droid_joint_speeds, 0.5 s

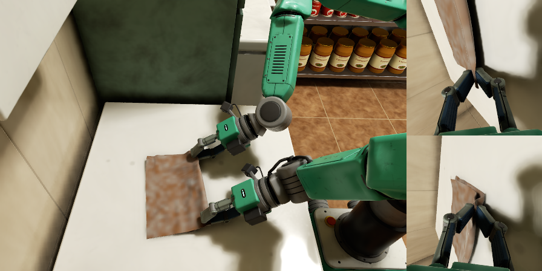R joints 105 4 52 95 36 57 25, 633 -3 879, 81 11 -57, -57 -8 -82, 4. L joints 121 6 29 111 -142 -56 53, 606 170 878, 81 12 -58, -57 -8 -82, 3. Torso joints 273. Base. Camera 632 463 1491, -2 -65 -76, -100 -1 3

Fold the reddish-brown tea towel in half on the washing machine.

[0.00, 0.00, 0.00, 0.00, 0.01, 0.00, -0.01, 0.84, 0.00, 0.00, 0.00, 0.01, -0.01, -0.01, 0.01, 0.84, 0.000, 0.000, 0.000, 0.000]
